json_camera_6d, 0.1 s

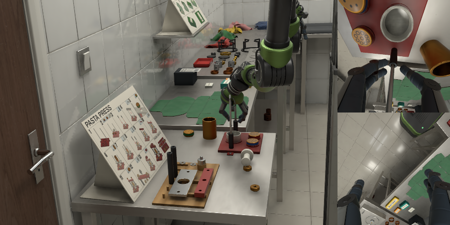R 573 -338 2174, 6 95 32, -86 21 -46, 126, tips 0 -75 146, 12 74 147, -12 74 147. L 270 22 1937, 18 75 64, -96 0 27, 26, tips 0 22 145, 12 -21 146, -12 -21 146. Base. Camera 1522, -7 -95 -32
{"right": {"position": [0.573, -0.338, 2.174], "rotation": [0.504, 0.245, -0.828, -0.861, 0.215, -0.461], "gripper": 0.126, "thumb": [0.000, -0.075, 0.146], "index": [0.012, 0.074, 0.147], "middle": [-0.012, 0.074, 0.147]}, "left": {"position": [0.270, 0.022, 1.937], "rotation": [-0.200, 0.666, -0.719, -0.963, 0.003, 0.271], "gripper": 0.026, "thumb": [0.000, 0.022, 0.145], "index": [0.012, -0.021, 0.146], "middle": [-0.012, -0.021, 0.146]}, "base": [0.000, 0.000, 0.000]}

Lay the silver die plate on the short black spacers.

{"right": {"position": [0.573, -0.338, 2.174], "rotation": [0.504, 0.244, -0.828, -0.861, 0.216, -0.460], "gripper": 0.126, "thumb": [0.000, -0.075, 0.146], "index": [0.012, 0.074, 0.147], "middle": [-0.012, 0.074, 0.147]}, "left": {"position": [0.271, 0.010, 1.919], "rotation": [-0.172, 0.657, -0.734, -0.978, -0.022, 0.208], "gripper": 0.026, "thumb": [0.000, 0.022, 0.145], "index": [0.012, -0.020, 0.146], "middle": [-0.012, -0.022, 0.146]}, "base": [0.000, 0.000, 0.000]}
